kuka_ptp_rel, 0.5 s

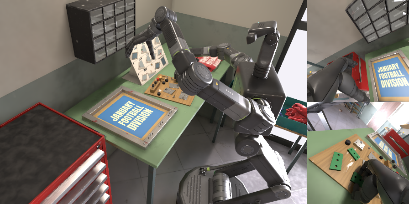R joints 52 75 -69 60 127 -81 -111, 367 -535 5, 0 0 -100, 9 100 0, 16, tips 17 24 107, 17 67 108, 6 43 74, -10 40 66, -22 39 60. L joints 123 10 -81 62 -99 94 -128, 558 16 476, 0 0 -100, -100 0 0, 96, tips 15 12 123, 21 -106 124, 4 -106 125, -13 -107 122, -28 -104 102. Torso joints 287. Base. Camera 336 986 975, 12 -78 -61, -98 -19 5

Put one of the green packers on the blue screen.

R: PTP_REL {A1 2.33, A2 8.40, A3 3.50, A4 21.84, A5 -0.96, A6 8.78, A7 23.08}
R: GRIP(0.0)
R: SET_thumb({thumb_x 0.1, thumb_y 7.8, thumb_z -2.4})
R: SET_index({index_x 0.9, index_y -7.5, index_z -2.7})
R: SET_middle({middle_x 0.1, middle_y -0.2, middle_z -5.9})
R: SET_ring({ring_x 0.1, ring_y -0.2, ring_z -4.7})
R: SET_little({little_x 1.1, little_y 0.0, little_z -4.0})
L: PTP_REL {A1 -0.03, A2 0.17, A3 0.03, A4 0.17, A5 0.01, A6 -0.01, A7 0.01}
